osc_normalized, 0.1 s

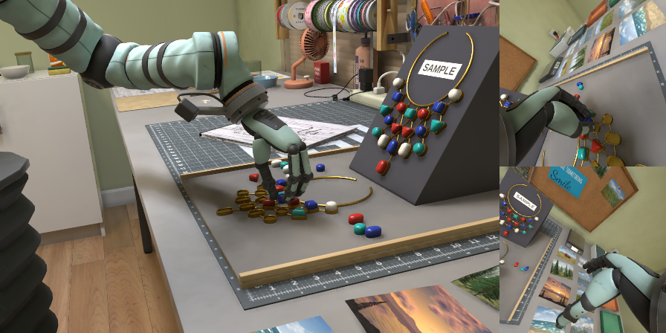R 463 56 325, 0 0 -100, 100 0 0, 81, tips 13 -10 103, 18 89 104, 3 90 105. L 449 244 43, 0 0 -100, -91 41 0, 8, tips 13 -27 105, 18 -48 105, 4 -49 105. Camera 485 -395 286, -11 95 -30, 99 10 -7

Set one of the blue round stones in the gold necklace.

[0.000, 0.000, 0.000, 0.000, 0.000, 0.000, -1.00, 0.000, 0.000, 0.000, 0.000, 0.000, 0.000, 0.000, 0.000, 0.000, -0.003, 0.004, -0.003, 0.000, 0.000, 0.000, 1.00, 0.000, 0.000, 0.000, 0.000, 0.000, 0.000, 0.000, 0.000, 0.000]
